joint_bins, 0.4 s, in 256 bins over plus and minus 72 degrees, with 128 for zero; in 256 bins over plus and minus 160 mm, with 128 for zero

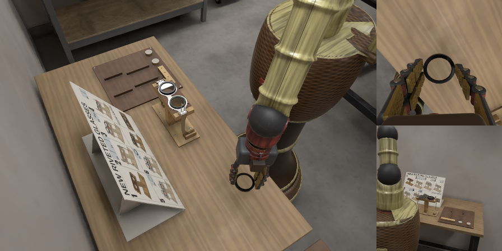R joints -28 26 39 90 1 24 -28, 512 254 102, 2 1 -100, 82 -58 0, 57. Torso joints 416. Base. Camera 860 465 858, -34 -49 -80, -83 56 1

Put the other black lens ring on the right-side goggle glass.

137 110 124 139 128 139 82 96 128 128 128 128
